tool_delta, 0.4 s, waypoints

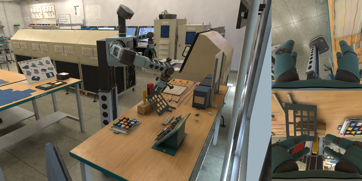R 155 502 1297, -27 91 32, -61 10 -79, 36, tips 19 -26 111, 19 26 111, -19 26 111, -19 -25 111. L 153 353 2031, 0 100 0, 71 0 -71, 112, tips 19 66 131, 19 -66 131, -19 -66 131, -19 66 131. Base. Camera 703, 0 35 94, 100 1 0

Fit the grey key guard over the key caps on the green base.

R527446606513453504501t500500500i500501500m500500500r500500500 L500499500500500500500 B500500500
